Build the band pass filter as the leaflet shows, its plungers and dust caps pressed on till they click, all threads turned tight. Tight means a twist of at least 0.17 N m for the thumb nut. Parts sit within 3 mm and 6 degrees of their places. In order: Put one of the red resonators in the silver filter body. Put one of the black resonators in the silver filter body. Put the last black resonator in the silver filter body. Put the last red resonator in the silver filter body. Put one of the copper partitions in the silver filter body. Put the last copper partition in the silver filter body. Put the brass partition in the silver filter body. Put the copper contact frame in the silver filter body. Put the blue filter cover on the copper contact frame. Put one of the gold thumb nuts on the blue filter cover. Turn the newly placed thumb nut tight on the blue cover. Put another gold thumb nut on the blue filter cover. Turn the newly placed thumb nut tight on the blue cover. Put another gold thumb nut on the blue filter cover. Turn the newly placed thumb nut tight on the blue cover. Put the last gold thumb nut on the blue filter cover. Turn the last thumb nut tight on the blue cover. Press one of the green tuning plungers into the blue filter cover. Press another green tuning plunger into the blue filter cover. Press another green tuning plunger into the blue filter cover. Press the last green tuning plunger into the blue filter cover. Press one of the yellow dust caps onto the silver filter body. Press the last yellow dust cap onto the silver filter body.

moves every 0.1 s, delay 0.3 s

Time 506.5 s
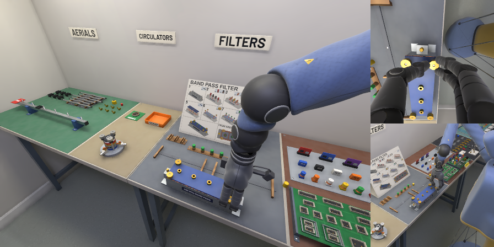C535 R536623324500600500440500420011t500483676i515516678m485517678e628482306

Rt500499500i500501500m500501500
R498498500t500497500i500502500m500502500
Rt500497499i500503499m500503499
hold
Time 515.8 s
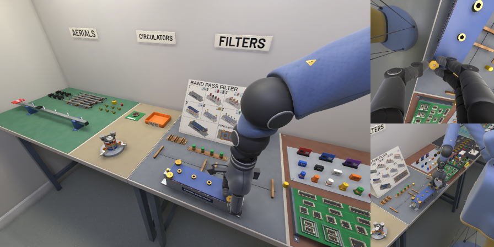C535 R535622322501600504511495599014t500481676i515519678m485516676e624476304

R498501499
R499503500499500500500
R499503501t500503501i500501500m500500502
R499502500t500498501i500501501
Rt500503499i500498500m500500501
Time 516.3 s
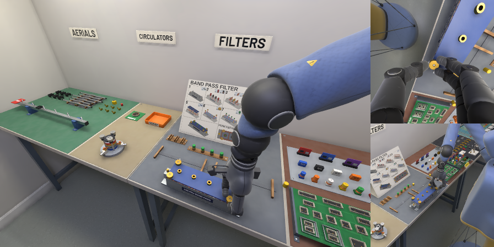C535 R535623322501600504510496599015t500480676i515519677m485517676e624476305

Rt500513494i500489496m500492496
Rt500522490i500483493m500485493
Rt500519491i500485494m500486494
Rt500519491i500485494
Rt500521490i500483494m500485494
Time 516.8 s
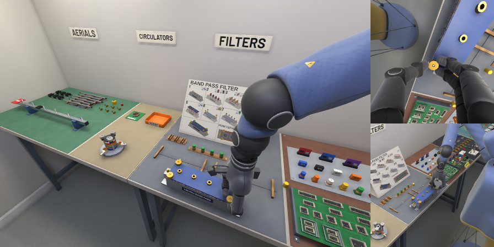C535 R535623322501600504510496599013t500482676i515518677m485516677e624477305

Rt500522489i500482493m500484493
Rt500523489i500481493m500483493
hold
R499499500500510500500e501500499
R498499500500529500500
R497499499500539500500e497500502
R498499499500527500500
R499499499500510500500t500520491i500488495m500483493
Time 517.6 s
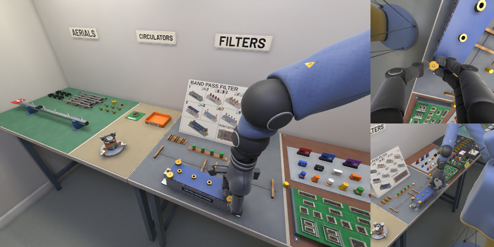C535 R535623322501600504521496598010t500483675i515516677m485515676e623477305

Rt500522489i500487494m500480491
hold
R500499499500503500500
R500499499500520500500
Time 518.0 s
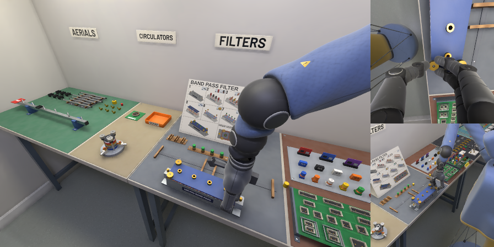C535 R535623322502600503551496586010t500483675i515514677m485517677e623476306

R500499499500539500500e499501502
R500499499499536499500
R501499499499518499500i500488495
R502499497i500491496m500476490
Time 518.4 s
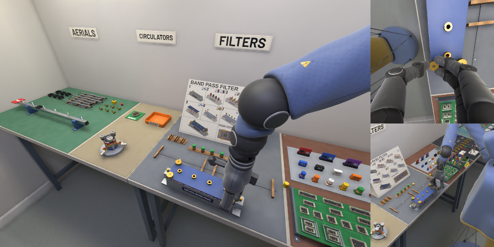C535 R535623322502600503566496575010t500483675i515514676m485517677e622476306

hold
Rt500521490i500494497m500477490
Rt500510496i500497499m500489496
Rt500499500i500500499m500500501
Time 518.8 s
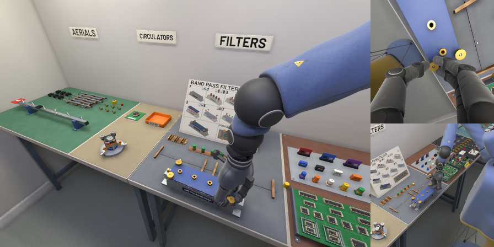C535 R535623322503600502582496557009t500483675i515511676m485519677e621477306

Rt500498500i500501500m500501500
Ri500501500m500501500
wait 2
R501492496i500501500
R501483497t500499501i500509502m500499501
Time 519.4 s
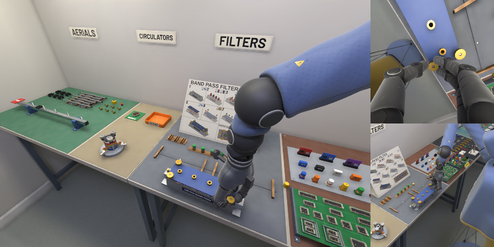C535 R535623323503600502582496557013t500480675i515512676m485521677e621477306

R499471503500501500500i500509502m500498501
R494465513t500501500i500503501m500499500e500481482
R488471528500501499500t500499501i500501501m500499500e490485493
R483482540500502499500e483494506
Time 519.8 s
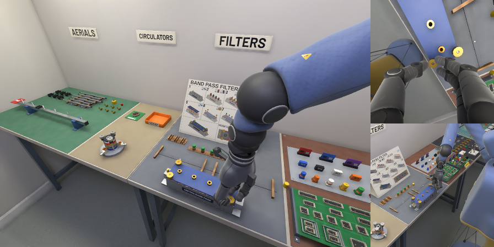C535 R535617323503600502583496556017t500480676i515518678m485520678e623473302

R481492547500503499500
R482497548501503499500
R483499548502502499500
R482498548502502499500e475506520
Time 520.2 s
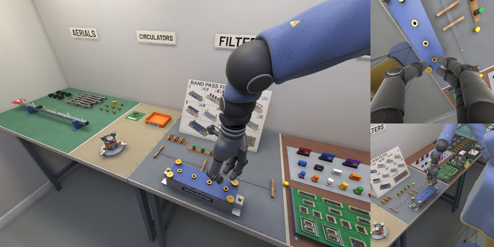C535 R528608341504600501585496553018t500479677i515520678m485520678e616469304

R481498548501502499500e472506520
R481499549501503499500e472507520
R482499549502503499500e472508519
R482499549502503499500e471509519
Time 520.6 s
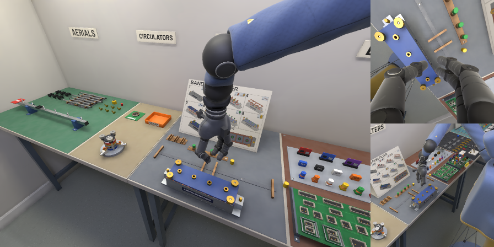C535 R522608359505600502586494551018t500479677i515520678m485520678e604471312

R482500548502502499500e470510519
R482502547502502499500e469512519
R483511544502502499500e470517521
R486521537502502499500e474523522
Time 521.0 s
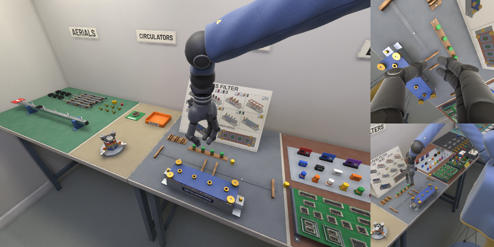C535 R514608383507600502588493547018t500479677i515520678m485520678e591474320

R491532524e483526521
R495538512502501500500e491527519
R498533504
R499522500
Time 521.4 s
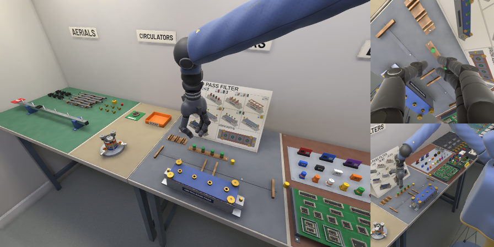C535 R509616396508600503589492544018t500479677i515520678m485520678e580483329

R499510498
R499502498500500500500
hold
hold
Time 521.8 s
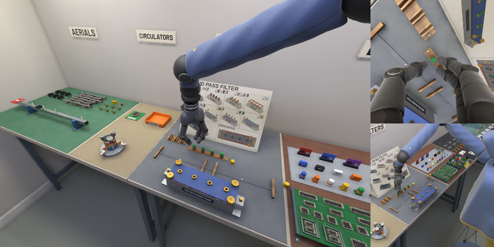C535 R509627398508600504590491544018t500479677i515520678m485520678e579489333

R500509501
R500517502
R499517502
R499511501
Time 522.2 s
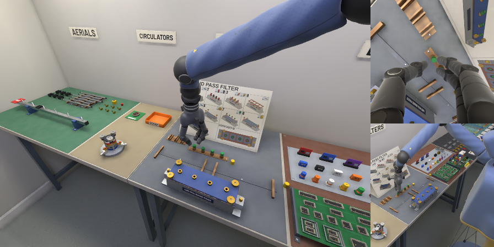C535 R509628398508600504590492544018t500479677i515520679m485520678e579490334

R499507499
R499504499
hold
R498500500
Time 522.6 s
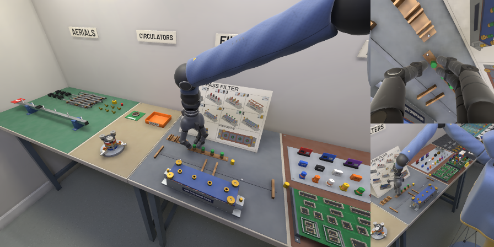C535 R509635398508600504590492544018t500479677i515520678m485520678e579494335

Rt500505500i500495500m500496500
R499499499t500506500i500494500m500495500
Rt500506500i500494500m500495500
Rt500506500i500494500m500495500
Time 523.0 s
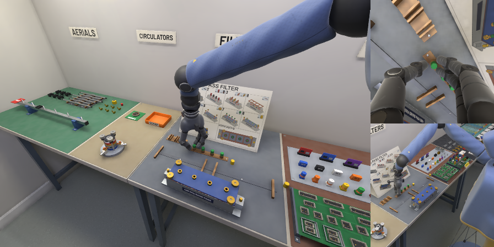C535 R509635399508600504590492544017t500480677i515519679m485519678e578495336

Rt500506500i500494500m500495500
Rt500501499i500498499m500495500
Rt500503498i500497498m500499499
Rt500506497i500495497m500497498
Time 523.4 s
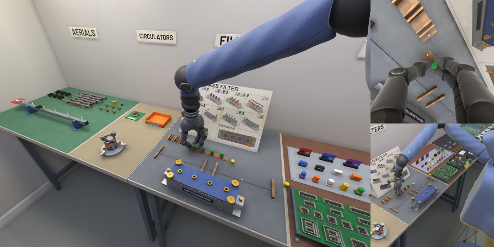C535 R509635399508600504590492544004t500486678i515513679m485513678e579494336

Rt500508497i500495498
Rt500506498m500498499
Rm500497499
hold
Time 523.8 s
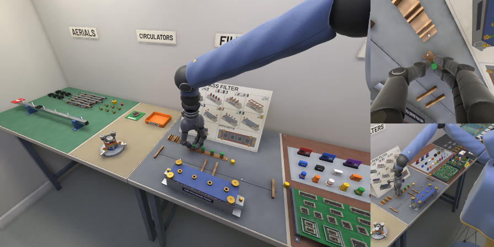C535 R509635398508600504590492544003t500487677i515512678m485512678e579494336

hold
R499492499
R499484499
R499473499500503499500t500506498
R498466497500506499500i500495498
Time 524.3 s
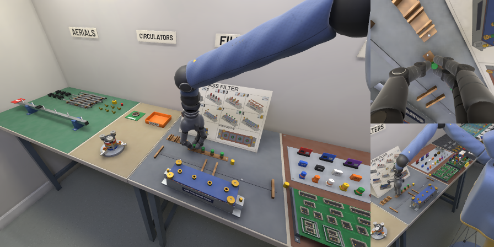C535 R509633398508600504590492544003t500487677i515512678m485512678e579494335

R495461490500511500500
R492462480500517500500
R489472468499521500500i500494498
R485484459499522500500t500506497m500496498e505494495
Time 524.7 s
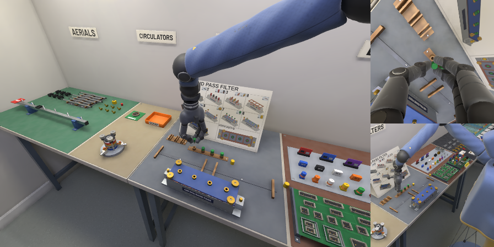C535 R508619396508600503594491532002t500487677i515512678m485512678e580487331

R482494453499522500500
R481498451499522500500
R481500451499523500500
R482501452499522500500
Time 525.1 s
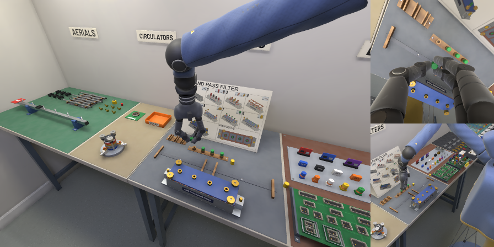C535 R503613381509600501600491505002t500487676i515512678m485512678e582482328

R482503454498522500500
R484505459498520500500e499509506
R488508471498516500500
R493509483499510500500
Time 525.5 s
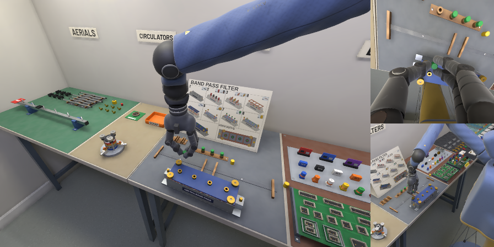C535 R496613361508600498596492472002t500487676i515512678m485512677e584485330

R497506493499505500500
R498502497
hold
hold
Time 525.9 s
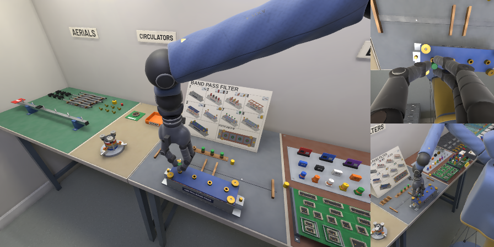C535 R493617352508600496590491456002t500487676i515512678m485512677e584488332

R499500501500500499500
R500501502
R499503501
R499505500501499499500
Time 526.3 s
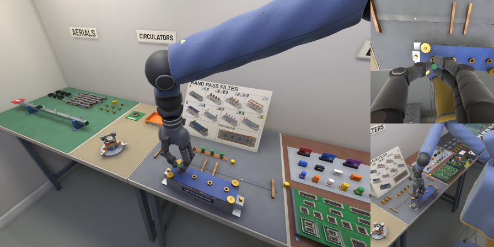C535 R492617353508600495589491456002t500487676i515512678m485512677e583489332

R499506500
R499506499
R499506499
R499507499
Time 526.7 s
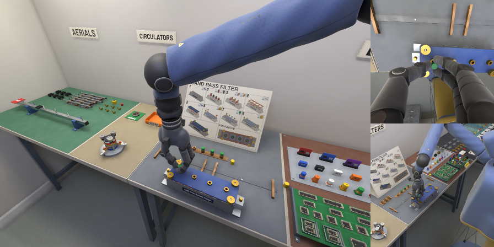C535 R493619353509599496590490457002t500487676i515512678m485512677e582489333

hold
hold
hold
Rt500505498i500495498m500497499
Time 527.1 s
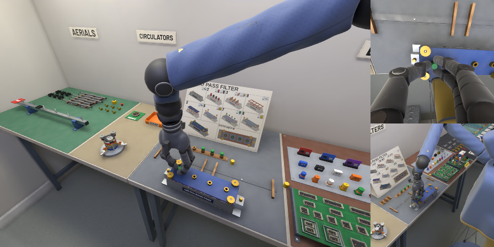C535 R493622353509599496590490457002t500487676i515512678m485512677e582491334

Rt500500499i500500499m500501500
Rt500495500i500505500m500504501
Rt500494500i500506500m500505501
Rt500494500i500506500m500505500
Rt500497500
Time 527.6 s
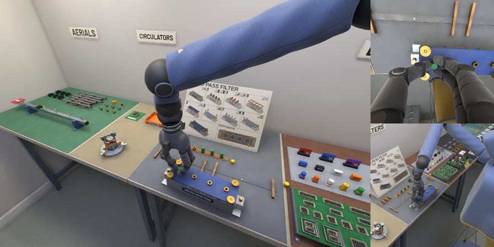C535 R493622353509600496590490457005t500486676i515513678m485514678e582491334

Ri500501500
hold
R499497499
R499492499
R501489498501500502500
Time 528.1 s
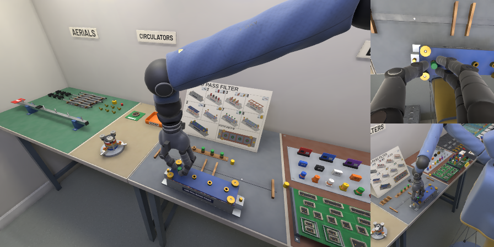C535 R493622353509600496590490457015t500480676i515518678m485518678e582491334

R506489496502500506500
R511491494503501508500
R514494493504501508500
R510498494503500506500
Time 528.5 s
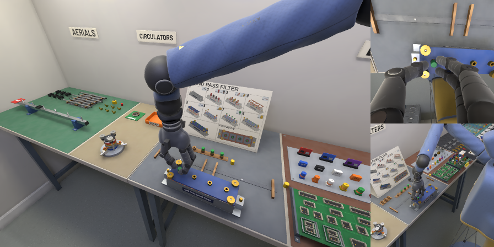C535 R493619352507600497590492457015t500480676i515518678m485518678e588490331

R504502496
R499506499
R497509500
R498513500t500499501
